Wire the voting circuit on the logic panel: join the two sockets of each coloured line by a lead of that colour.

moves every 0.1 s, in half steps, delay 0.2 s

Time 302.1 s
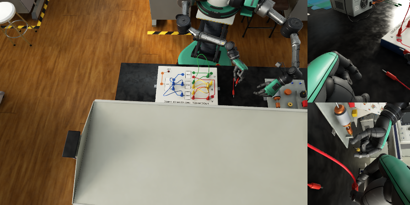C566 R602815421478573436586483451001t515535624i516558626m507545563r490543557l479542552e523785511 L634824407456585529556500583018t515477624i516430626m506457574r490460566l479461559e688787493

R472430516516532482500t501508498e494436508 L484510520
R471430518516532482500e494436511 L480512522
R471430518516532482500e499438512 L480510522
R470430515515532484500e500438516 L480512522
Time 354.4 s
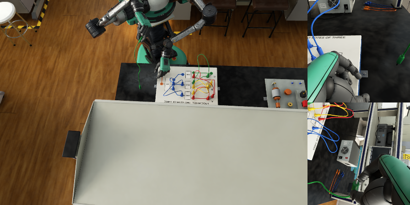C566 R458747454460571442582499442001t515536624i516558626m507545564r490543557l478541551e388756486 L474834446448584484473502596019t515477625i515430625m506456574r490460566l479461559e565784525

L422512441490500500500e409556477
L428510446490500500500e413556485
L439508457493500499500
L448504469
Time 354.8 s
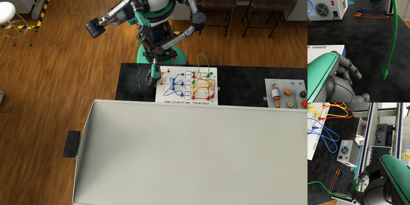C566 R458747454460571442582499442001t515536624i516558626m507545564r490543557l478541551e388756486 L459836434449583479474508596019t515477625i515430625m506456574r490460566l479461559e548790519

L458500479496498499500
L466498488
L481498495
L493498499
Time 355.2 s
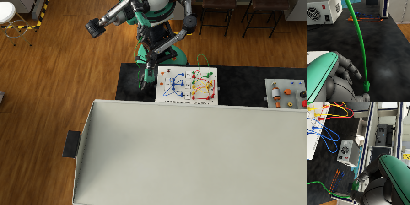C566 R458747454460571442582499442001t515536624i516558626m507545564r490543557l478541551e388756486 L449838427449583477474511596019t515477625i515430625m506456574r490460566l479461559e533794517

hold
hold
L500502503t500496500i500502500
Lt500494500i500505500
L500502503t500494500
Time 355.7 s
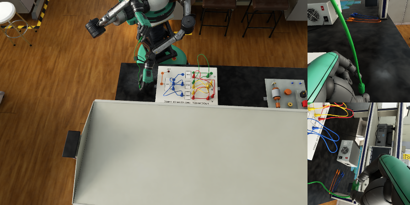C566 R458747454460571442582499442001t515536624i516558626m507545564r490543557l478541551e388756486 L448837427449583476473511596019t515477625i515430625m506456574r490460566l479461559e530794517

Lt500495500i500505500
L502500501t500496500i500505500
Lt500496500i500505500
Lt500495500i500505500
